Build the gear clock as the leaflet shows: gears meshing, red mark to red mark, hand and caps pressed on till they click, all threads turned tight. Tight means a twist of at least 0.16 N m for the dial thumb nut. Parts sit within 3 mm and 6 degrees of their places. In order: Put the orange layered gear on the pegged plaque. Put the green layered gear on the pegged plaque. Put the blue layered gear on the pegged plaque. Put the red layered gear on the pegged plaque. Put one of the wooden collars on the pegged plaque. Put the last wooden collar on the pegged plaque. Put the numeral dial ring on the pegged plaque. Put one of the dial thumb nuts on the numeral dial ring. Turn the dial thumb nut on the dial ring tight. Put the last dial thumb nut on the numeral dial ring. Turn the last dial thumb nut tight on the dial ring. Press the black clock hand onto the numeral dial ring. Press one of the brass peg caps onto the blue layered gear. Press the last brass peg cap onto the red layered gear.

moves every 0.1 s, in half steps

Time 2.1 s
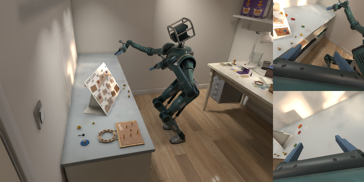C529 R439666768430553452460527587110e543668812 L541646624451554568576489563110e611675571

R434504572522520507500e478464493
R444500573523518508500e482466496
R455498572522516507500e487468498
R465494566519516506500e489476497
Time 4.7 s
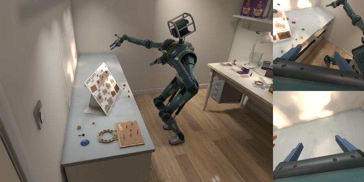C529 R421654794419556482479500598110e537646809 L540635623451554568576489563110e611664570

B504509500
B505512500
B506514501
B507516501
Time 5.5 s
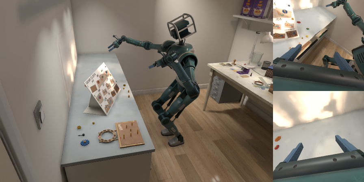C529 R417654777419556482479500598110e534646794 L537635607451554568576489564110e608664555

B512527500
B513529500
B514531501
B515533501
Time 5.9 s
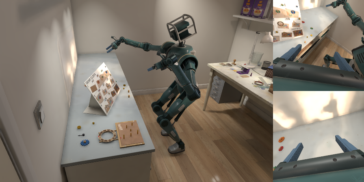C529 R414654762419556482478500598110e531646780 L534635593451554568576489564110e605664541

B515534501
B516535501
B516536501
B517537500
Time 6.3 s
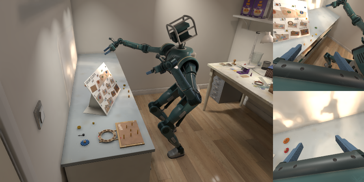C529 R410654745419556482478500598110e527646763 L531635575451554568576488564110e602664524

B517537500
B517538501
B517539501
B518539501
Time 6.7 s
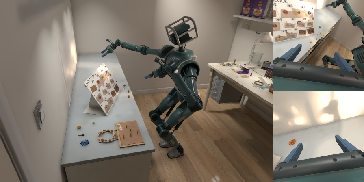C529 R406654726419556482478500598110e523646744 L527635557451554568576489564110e599664506

B518539501
B518539501
B517539501
B517538501
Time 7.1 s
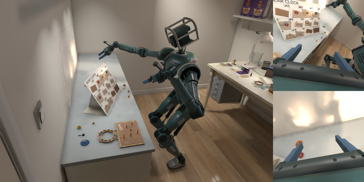C529 R402654706419556481478500597110e518646725 L523635538451554568576488564110e595664487

B517537501
B517536501
B516536501
B515535500
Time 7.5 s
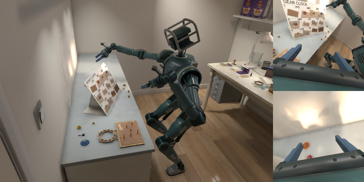C529 R398654688419556481477500597110e514646708 L520635520450554568575488565110e592664469

B515533500
B514531501
B513530501
B513528501
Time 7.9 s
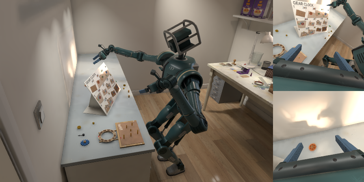C529 R395654673419556481477500597110e511646692 L517635505450554568575488565110e589664454

B512526500
B511524500
B510523501
B509520501
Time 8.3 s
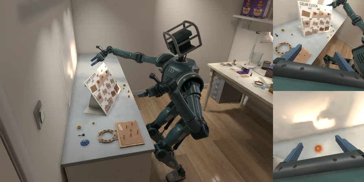C529 R392654661419556481477500597110e509646680 L515635493450554568575488565110e587664442

B508518500
B507515500
B506512500
B505510500
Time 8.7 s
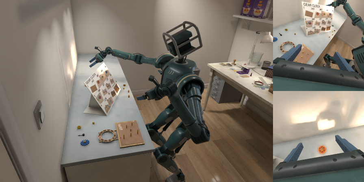C529 R391654655419556481477500597110e507646673 L514635487450554568575488565110e585664435

B503508500
B502505501
hold
hold
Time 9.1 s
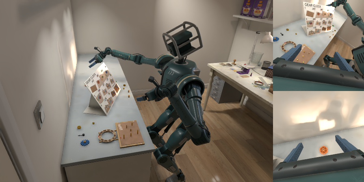C529 R390654652419556481477500597110e506646670 L513635485450554567575488565110e585664432

hold
hold
hold
hold
R500516500500500500493
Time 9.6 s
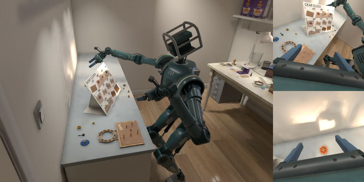C529 R390654652419556481477500597109e506646670 L513635485450554567575488565110e585664432

R501534502500500500472
R501562502
R501586502500500500465
R502602504
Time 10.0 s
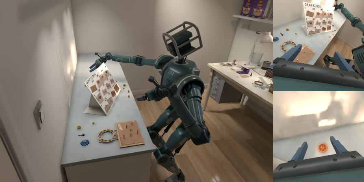C529 R391670653419556481477500597072e508650671 L513635485450554567575488565110e585664432

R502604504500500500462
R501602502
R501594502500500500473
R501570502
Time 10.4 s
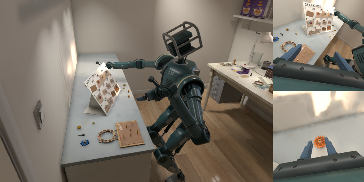C529 R391691653419556481477500597036e510658670 L513635485450554567575488565110e585664432

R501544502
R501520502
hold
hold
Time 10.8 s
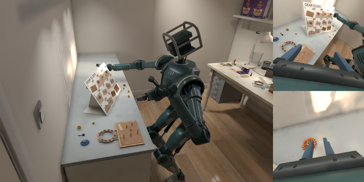C529 R391695654419556481477500597032e510660669 L513635485450554567575489565110e585664432

hold
hold
R502500495500496500500
R506500486500488500500
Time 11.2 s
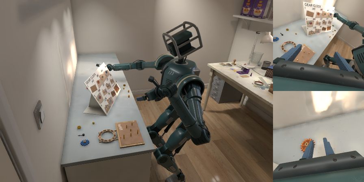C529 R391695653420556479475500597032e510660669 L513635485450554567575488565110e585664432

R512500476502478499500
R515500469502472499500
R518500466499468498500
R520502465497468499500
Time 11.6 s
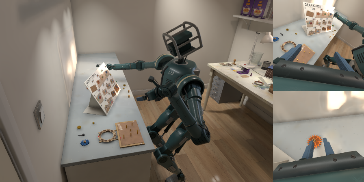C529 R395695646426556462454500589032e510661669 L513635485450554567575488565110e585664432

R514500472498476501500
R509498484500484500500
hold
R501498497500498500500
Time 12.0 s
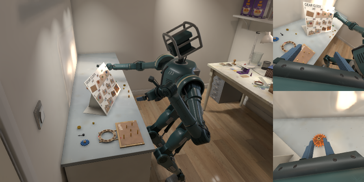C529 R397695643430556455446500584032e510662668 L513635485450554567575489565110e585664432

R499500498
hold
R497502499
R493508495
R484518491
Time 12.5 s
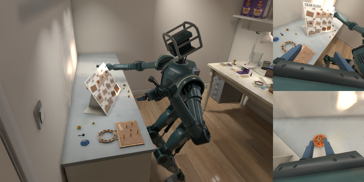C529 R396696642430556455445500584032e509662667 L513635485450554567575489565110e585664432

R475526486
R470532482
R474528482
R481520485
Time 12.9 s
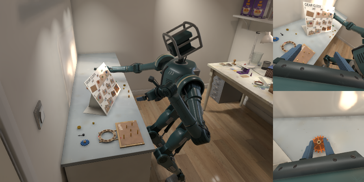C529 R390702638431556454445501584032e503664659 L513635485450554567575488565110e585664432

R490510494
R496504497
hold
hold
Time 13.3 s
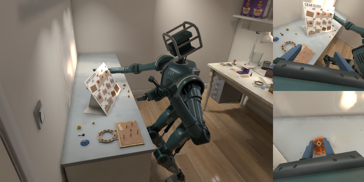C529 R389704637431556455446500584032e501665656 L513635485450554567575489565110e585664432

R500500500500500500468
hold
hold
hold
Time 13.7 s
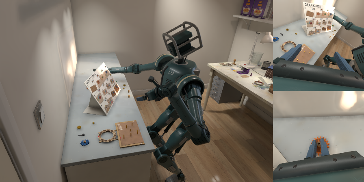C529 R389704637431556455446500584014e501665656 L513635485450554567575489565110e585664432

hold
hold
R500496500
R500484500
R501468502
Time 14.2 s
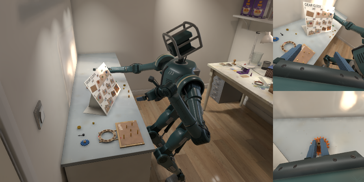C529 R389701637430556455446500584014e502664657 L513635485450554567575488565110e585664432

R504442507
R509420513500498500500
R525416530500496500500
R539422547500494500500
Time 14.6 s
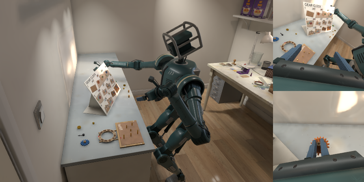C529 R393684642431556454444500583014e505658664 L513635485450554567575488565110e585664432

R547428559500492500500
R551432561499492498500
R551434561499492498500
R549436562500492500500
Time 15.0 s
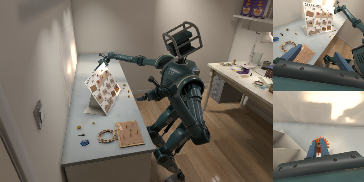C529 R404669656434556450439500580014e513652675 L513635485450554567575488565110e585664432

R550436564500492500500
R551434561500492500500
R556432554498490501500
R564434543499490498500
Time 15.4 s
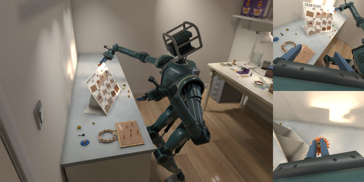C529 R416654669437556445434500575014e520645681 L513635485450554567575488565110e585664432

R574438515499488498500
R579444483500486500500
R574462451500488500500
R565480427499490498500
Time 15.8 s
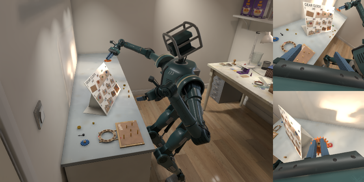C529 R433643663442556441428499569014e533638688 L513635485450554567575488565110e585664432

R557494411497490499500
R551502405497490499500
R548504404497490499500
R547504402500492500500
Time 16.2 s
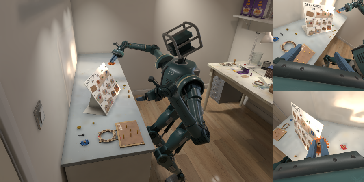C529 R444643642447556436423500564014e545628691 L513635485450554567575488565110e585664432

R547504402500492500500
R546504403498492501500
R544502404498492501500
R547502405499492498500
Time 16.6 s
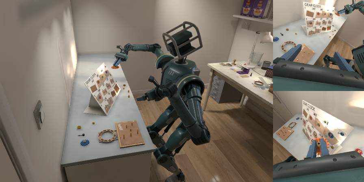C529 R455644621451556434420500560014e548625692 L513635485450554567575489565110e585664432

R548502404499492498500e484516500
R546502403500492500500
R546502403498490501500
R547504405500490500500
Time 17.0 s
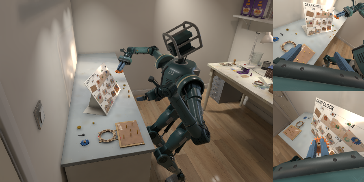C529 R465645600455556430416500554014e542630691 L513635485450554567575489565110e585664432

R547502405500492500500
R546502403500492500500
R547502402500492500500
R548502404500492500500
